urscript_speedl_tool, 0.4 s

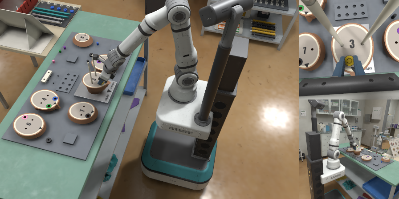R -228 1173 1024, -44 89 12, 25 0 97, 21. Base. Camera 1293, 2 79 61, 100 -3 0

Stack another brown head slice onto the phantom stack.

speedl(in_tool([0.018, -0.018, -0.040, -0.03, -0.01, -0.03]), a=5)
rq_move(113)
set_base([0.000, 0.000, 0.000])
